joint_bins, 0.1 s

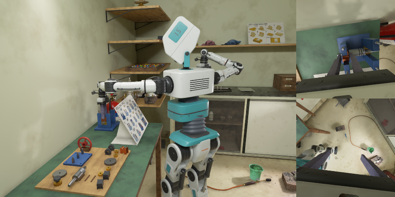R joints 168 83 -135 118 -66 115 -143, 300 -400 339, 0 0 -100, 0 -100 0, 128. L joints 89 56 -97 66 -88 83 59, 536 455 111, 0 1 -100, 75 -66 -1, 35. Torso joints 389. Base. Camera -1046 962 659, 84 -49 -24, -51 -86 -2

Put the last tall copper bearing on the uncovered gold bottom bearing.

128 128 128 128 128 128 128 255 133 132 130 134 128 134 130 69 128 128 128 128
